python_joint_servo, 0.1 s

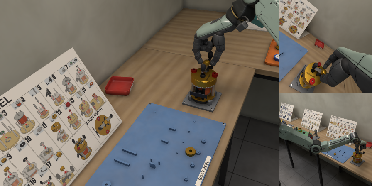R joints 14 47 61 26 -81 -43, 817 -82 150, 1 1 -100, 86 51 1, 12, tips 17 35 149, 23 78 151, 9 53 84, -14 49 75. Torso joints 623. Base. Camera 185 474 635, 73 -33 -60, -47 -88 -8
arm.servo_j([0.250, 0.826, 1.073, 0.456, -1.416, -0.746])
arm.gripper.move(0.012)
arm.move_thumb(0.017, 0.035, 0.149)
arm.move_index(0.023, 0.078, 0.151)
arm.move_middle(0.009, 0.053, 0.084)
arm.move_ring(-0.014, 0.049, 0.075)
torso.move(0.623)
base.move(0.000, 0.000, 0.000)

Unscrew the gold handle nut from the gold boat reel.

arm.gripper.move(0.000)
arm.move_thumb(0.019, 0.045, 0.147)
arm.move_index(0.022, 0.067, 0.149)
arm.move_middle(0.009, 0.053, 0.083)
arm.move_ring(-0.014, 0.049, 0.074)
